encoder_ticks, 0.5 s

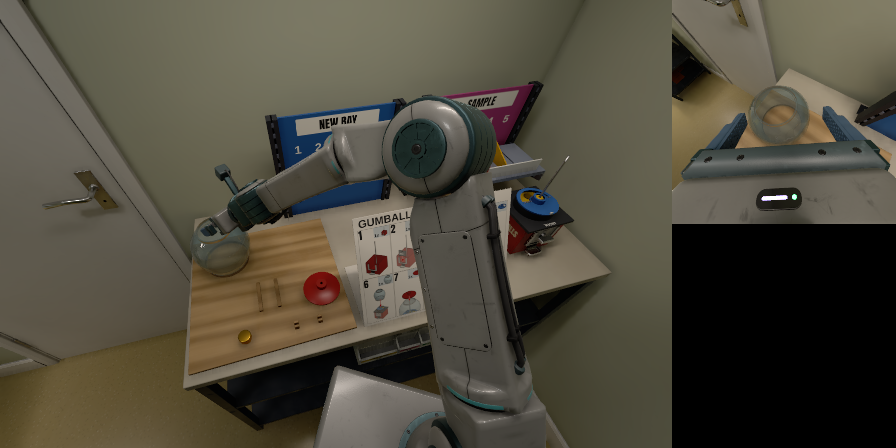R joints -25 40 41 104 67 -11 89, 407 571 221, 27 69 -67, 93 -38 -1, 110. Torso joints 597. Base. Head 15 49. Camera -1 172 766, 64 18 -75, 27 -96 0
1759,2506,2514,3230,2812,1925,3062,110,597,0,0,2048,2224,2603

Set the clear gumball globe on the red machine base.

1708,2539,2503,3186,2823,1900,3051,110,597,0,0,2048,2223,2603
